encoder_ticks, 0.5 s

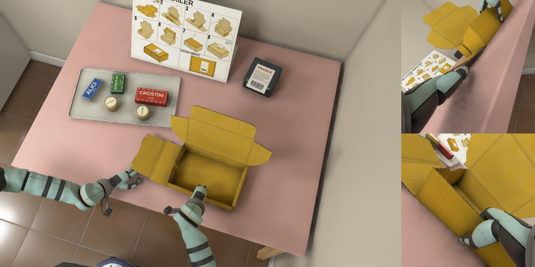R joints 36 33 -34 99 40 -86 71, 549 -170 798, 6 0 -100, 100 0 6, 0, tips 12 33 104, 18 41 105, 3 43 104. L joints 60 47 -90 101 6 -54 110, 510 98 747, 29 -11 -95, -88 35 -31, 36, tips 45 -77 57, 22 -121 80, 4 -129 86. Torso joints 235. Base. Camera 297 -293 2080, 35 16 -93, 41 -91 0
2454,2424,1664,3177,2505,1067,2856,0,12,33,104,18,41,105,3,43,104,2731,2582,1030,3200,2121,1432,3304,36,45,-77,57,22,-121,80,4,-129,86,235,0,0,2048

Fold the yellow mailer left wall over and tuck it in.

2452,2422,1659,3166,2499,1080,2852,0,18,69,83,15,18,92,4,32,98,2761,2597,1044,3250,2190,1393,3281,33,46,-77,57,23,-115,87,4,-129,86,235,0,0,2048
